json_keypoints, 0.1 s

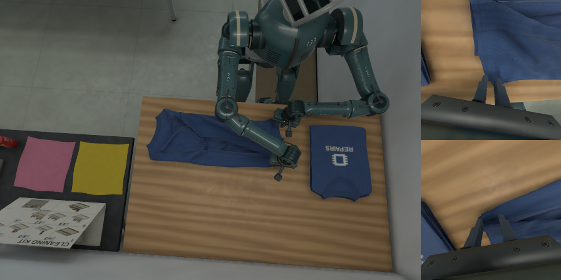R 543 -27 862, 3 0 -100, -23 -97 -1, 34. L 355 0 860, 2 -5 -100, -36 -93 4, 16. Base. Camera 679 -329 2018, -22 0 -98, 3 100 -1
{"right": {"points": [539.2, -27.7, 981.8, 549.0, -1.1, 862.1, 536.7, -53.8, 861.6]}, "left": {"points": [352.3, 6.4, 979.9, 348.8, -16.8, 860.8, 361.6, 16.5, 859.3]}, "base": [0.0, 0.0, 0.000]}

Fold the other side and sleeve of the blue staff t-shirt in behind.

{"right": {"points": [526.5, -22.5, 975.8, 533.4, 4.7, 856.0, 524.8, -48.8, 855.6]}, "left": {"points": [338.5, -2.8, 974.0, 336.1, -24.3, 854.6, 344.1, 10.5, 853.6]}, "base": [0.1, 0.0, 0.000]}
